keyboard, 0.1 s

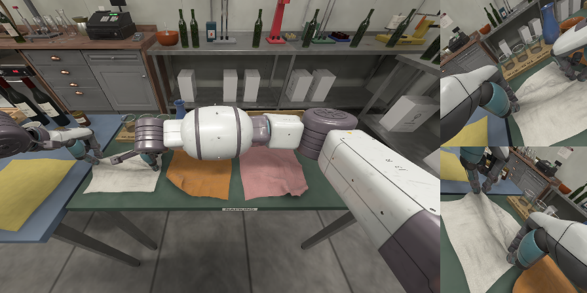R -262 493 385, -4 100 -1, -53 -1 85, 0, tips 22 37 153, 28 55 152, 8 54 84. L -452 441 369, 4 100 0, -1 1 -100, 0, tips 23 -47 154, 26 -65 155, 9 -56 79. Base. Head 0 46. Camera 1333, 0 72 70, 100 0 0

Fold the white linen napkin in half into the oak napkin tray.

R> middle 1 0 -1
